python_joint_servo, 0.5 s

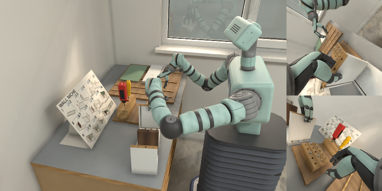R joints 28 30 6 119 89 -113 45, 480 -219 158, 0 26 -97, 91 40 11, 20, tips 12 23 104, 20 56 105, 5 56 105. L joints 77 49 -60 105 100 -74 5, 499 46 173, 20 12 -97, -15 98 9, 14, tips 12 -23 105, 19 -50 105, 5 -50 105. Torso joints 242. Base. Camera 254 1094 912, 22 -82 -52, -97 -25 -2
right.servo_j([0.480, 0.523, 0.106, 2.080, 1.555, -1.966, 0.781])
right.gripper.move(0.020)
right.move_thumb(0.012, 0.023, 0.104)
right.move_index(0.020, 0.056, 0.105)
right.move_middle(0.005, 0.056, 0.105)
left.servo_j([1.336, 0.849, -1.045, 1.824, 1.744, -1.284, 0.085])
left.gripper.move(0.014)
left.move_thumb(0.012, -0.023, 0.105)
left.move_index(0.019, -0.050, 0.105)
left.move_middle(0.005, -0.050, 0.105)
torso.move(0.242)
base.move(0.000, 0.000, 0.000)

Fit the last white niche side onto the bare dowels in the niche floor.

right.move_index(0.020, 0.055, 0.105)
left.servo_j([1.328, 0.847, -1.047, 1.824, 1.733, -1.278, 0.082])
left.gripper.move(0.001)
left.move_thumb(0.014, -0.034, 0.101)
left.move_index(0.019, -0.046, 0.104)
left.move_middle(0.005, -0.044, 0.103)
